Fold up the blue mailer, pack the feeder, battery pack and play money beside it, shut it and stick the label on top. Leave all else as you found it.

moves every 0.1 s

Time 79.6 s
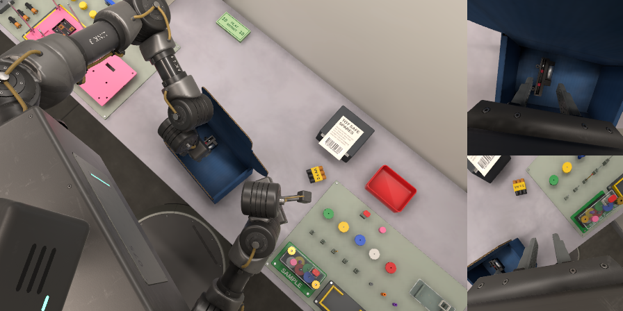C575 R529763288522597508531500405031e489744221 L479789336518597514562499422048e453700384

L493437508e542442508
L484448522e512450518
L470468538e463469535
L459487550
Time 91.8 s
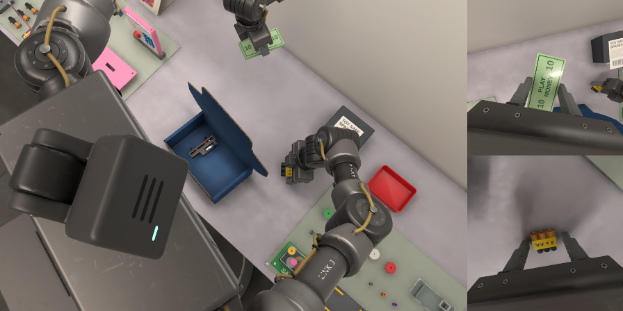C575 R544804320477597501496500400066e563703269 L522744392521597508537500407051e458660418

hold
hold
hold
hold
hold
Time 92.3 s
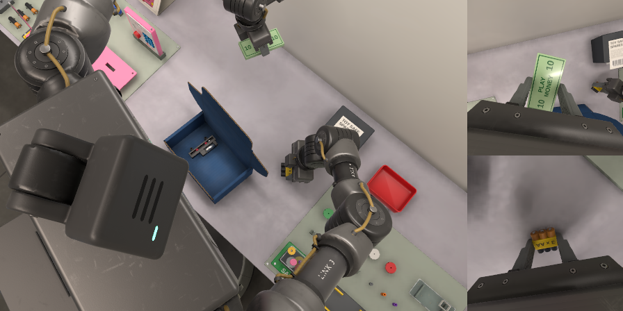C575 R544804320477597501496500400042e563703269 L522744392521597508537500407051e458660418

R501494499
R503481499
R505464500
R506450500500501500500
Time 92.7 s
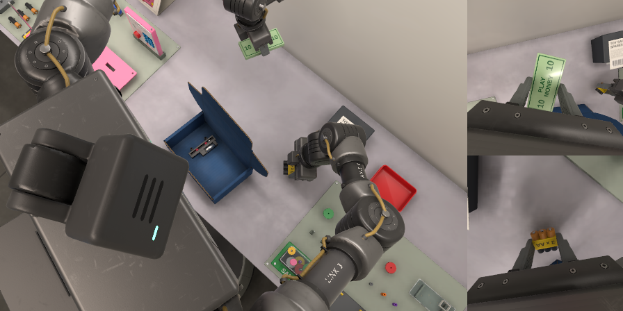C575 R545794320478597501496500400042e567700267 L522744392521597508537500407051e458660418

R507444496500508500500e530473485
R505449490500523501500e531479473
R505459480500536501500e532485462
R505469467500541501500e529493450
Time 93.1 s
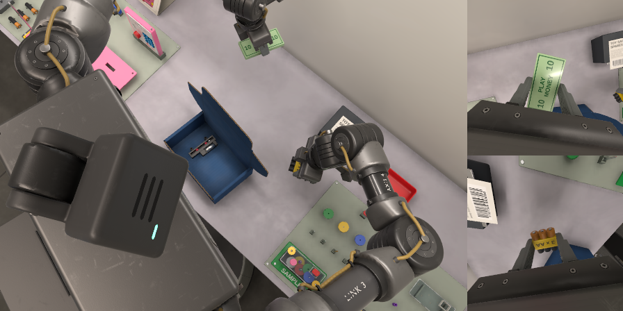C575 R548775315480597509462501408042e579691257 L521744392521597508537500407051e458660418

R507475457500542501500e528490446
R507478452500542501500e524489446
R507479454500541501500
R506480456499539501500e514491456
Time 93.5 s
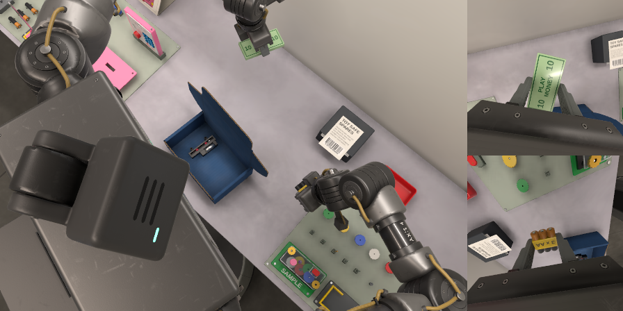C575 R550766297487597520417501444042e589688234 L522744392521597508537500407051e458660418

R504484466499531501500e511485471
R502491481499517500500e507487487
Re503494497
R500500500500501500500
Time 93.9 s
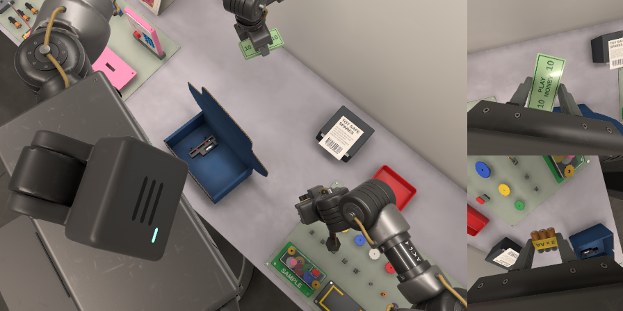C575 R551763289492597521407500463042e592684227 L522744392521597509537500407051e458660418

hold
hold
hold
B494500506
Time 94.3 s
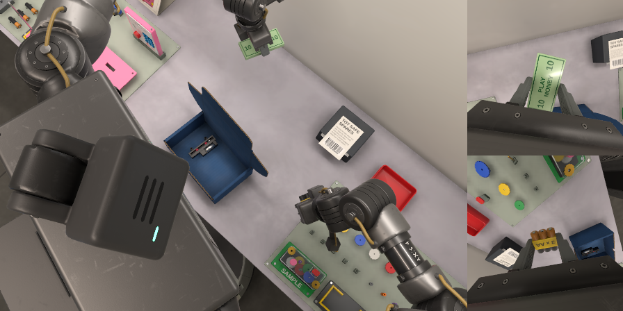C575 R551763290492597522407500463042e592684226 L522744392521597508537500407051e458660418

B481500518
B466499535
R495497499 L493497498 B453498549
B444497557
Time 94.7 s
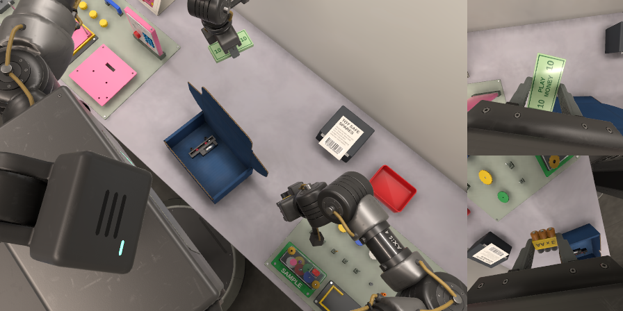C575 R536764292489597520412499453042e584684231 L496745391519598510547500412051e434660410

R493497498 L492497497 B441497558
B442497556
B449498549
B460498538
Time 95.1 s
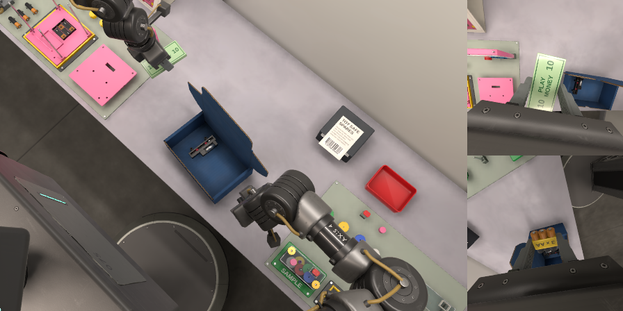C575 R510763289487597519420501440042e568684239 L455744380519597514560500420051e391660391

B474499526
L503501502
R502501501 L503501502
hold
